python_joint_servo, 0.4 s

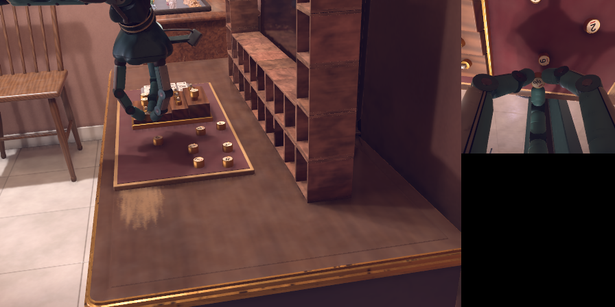R joints 72 0 90 39 -89 91, 237 -263 830, -1 0 -100, -96 -28 1, 12, tips 0 -14 151, 12 7 151, -14 8 152. Torso joints 804. Base. Camera -482 -825 1143, 80 45 -41, 47 -88 -5
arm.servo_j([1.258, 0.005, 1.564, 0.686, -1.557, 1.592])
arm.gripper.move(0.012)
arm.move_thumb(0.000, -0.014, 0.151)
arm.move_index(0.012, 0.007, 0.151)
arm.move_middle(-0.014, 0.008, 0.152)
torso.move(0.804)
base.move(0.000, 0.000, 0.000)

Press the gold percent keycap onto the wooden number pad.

arm.servo_j([0.862, -0.172, 1.780, 0.379, -1.013, 2.527])
arm.gripper.move(0.000)
arm.move_thumb(0.000, -0.002, 0.146)
arm.move_index(-0.002, -0.001, 0.143)
arm.move_middle(0.001, -0.001, 0.143)
